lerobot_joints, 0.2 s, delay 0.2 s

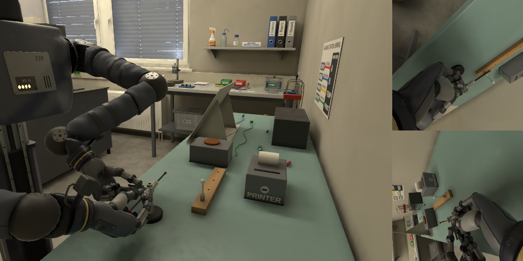R joints 55 47 -84 92 133 -23 51, 532 -45 929, -15 99 0, 70 11 -71, 4, tips 14 36 124, 24 54 125, 6 57 124, -10 43 56, -22 42 51. L joints 76 0 -115 104 26 -101 -59, 494 -18 930, 99 16 0, 1 -6 100, 5, tips 15 -36 124, 25 -58 126, 7 -55 125, -10 -41 58, -21 -40 53. Torso joints 734. Camera 853 -439 1244, -41 86 -29, 90 44 2
{"right_j1.pos": 55.0, "right_j2.pos": 46.9, "right_j3.pos": -83.7, "right_j4.pos": 91.6, "right_j5.pos": 133.4, "right_j6.pos": -22.6, "right_j7.pos": 51.4, "right_grip.pos": 4, "right_thumb_x.pos": 13.9, "right_thumb_y.pos": 36.3, "right_thumb_z.pos": 124.3, "right_index_x.pos": 23.6, "right_index_y.pos": 53.8, "right_index_z.pos": 125.3, "right_middle_x.pos": 5.5, "right_middle_y.pos": 56.6, "right_middle_z.pos": 124.0, "right_ring_x.pos": -9.7, "right_ring_y.pos": 43.3, "right_ring_z.pos": 55.5, "right_little_x.pos": -22.0, "right_little_y.pos": 41.5, "right_little_z.pos": 50.8, "left_j1.pos": 75.8, "left_j2.pos": 0.5, "left_j3.pos": -114.6, "left_j4.pos": 103.8, "left_j5.pos": 25.5, "left_j6.pos": -101.2, "left_j7.pos": -59.3, "left_grip.pos": 5, "left_thumb_x.pos": 15.2, "left_thumb_y.pos": -36.0, "left_thumb_z.pos": 124.1, "left_index_x.pos": 24.5, "left_index_y.pos": -57.6, "left_index_z.pos": 126.2, "left_middle_x.pos": 6.6, "left_middle_y.pos": -54.7, "left_middle_z.pos": 125.1, "left_ring_x.pos": -9.7, "left_ring_y.pos": -40.8, "left_ring_z.pos": 58.0, "left_little_x.pos": -21.4, "left_little_y.pos": -40.2, "left_little_z.pos": 52.9, "t1.pos": 734.2}

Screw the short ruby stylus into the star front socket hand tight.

{"right_j1.pos": 54.7, "right_j2.pos": 46.9, "right_j3.pos": -83.5, "right_j4.pos": 91.2, "right_j5.pos": 133.5, "right_j6.pos": -22.9, "right_j7.pos": 51.1, "right_grip.pos": 0, "right_thumb_x.pos": 13.4, "right_thumb_y.pos": 50.1, "right_thumb_z.pos": 119.5, "right_index_x.pos": 21.8, "right_index_y.pos": 48.1, "right_index_z.pos": 122.9, "right_middle_x.pos": 5.5, "right_middle_y.pos": 53.0, "right_middle_z.pos": 122.4, "right_ring_x.pos": -9.8, "right_ring_y.pos": 43.5, "right_ring_z.pos": 55.4, "right_little_x.pos": -21.7, "right_little_y.pos": 41.5, "right_little_z.pos": 50.9, "left_j1.pos": 67.3, "left_j2.pos": 16.9, "left_j3.pos": -112.0, "left_j4.pos": 115.2, "left_j5.pos": -8.4, "left_j6.pos": -82.3, "left_j7.pos": -26.4, "left_grip.pos": 10, "left_thumb_x.pos": 15.3, "left_thumb_y.pos": -33.6, "left_thumb_z.pos": 124.0, "left_index_x.pos": 24.5, "left_index_y.pos": -59.6, "left_index_z.pos": 126.2, "left_middle_x.pos": 6.6, "left_middle_y.pos": -56.0, "left_middle_z.pos": 125.0, "left_ring_x.pos": -9.7, "left_ring_y.pos": -41.0, "left_ring_z.pos": 59.0, "left_little_x.pos": -21.2, "left_little_y.pos": -39.7, "left_little_z.pos": 53.8, "t1.pos": 734.0}
